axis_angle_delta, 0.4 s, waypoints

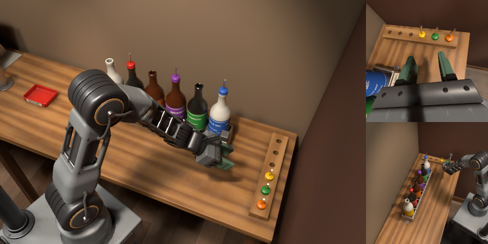R 472 -205 985, 47 -67 -57, -82 -58 1, 45. Camera -84 -461 1844, 52 40 -76, 62 -78 1

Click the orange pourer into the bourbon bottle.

position: -1.1 -9.2 -3.4; rotation: 0.00 0.00 -1.00 8.6
